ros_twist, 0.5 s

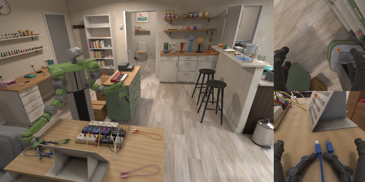R 582 -480 808, 78 48 -41, 53 -85 0, 126, tips 18 -83 143, 18 82 143, -18 15 148, -18 -14 147. L 362 384 854, 0 0 -100, 0 -100 0, 126, tips 18 74 147, 18 -74 147, -18 -74 147, -18 74 147. Base. Camera 1777 -419 1775, -73 53 -43, 60 80 -4

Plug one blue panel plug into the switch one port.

right_twist: {linear: {x: 0.000, y: 0.000, z: 0.000}, angular: {x: 0.00, y: 0.00, z: 0.00}}
right_gripper: {position: 0.126}
right_thumb: {thumb_x: 0.000, thumb_y: 0.000, thumb_z: 0.000}
right_index: {index_x: 0.000, index_y: 0.000, index_z: 0.000}
right_middle: {middle_x: 0.000, middle_y: -0.042, middle_z: -0.024}
right_ring: {ring_x: 0.000, ring_y: 0.010, ring_z: -0.004}
left_twist: {linear: {x: 0.000, y: 0.000, z: 0.000}, angular: {x: 0.00, y: 0.00, z: 0.00}}
left_gripper: {position: 0.126}
left_thumb: {thumb_x: 0.000, thumb_y: 0.000, thumb_z: 0.000}
left_index: {index_x: 0.000, index_y: 0.000, index_z: 0.000}
left_middle: {middle_x: 0.000, middle_y: 0.000, middle_z: 0.000}
left_ring: {ring_x: 0.000, ring_y: 0.000, ring_z: 0.000}
cmd_vel: {linear: {x: 0.000, y: 0.000}, angular: {z: 0.000}}
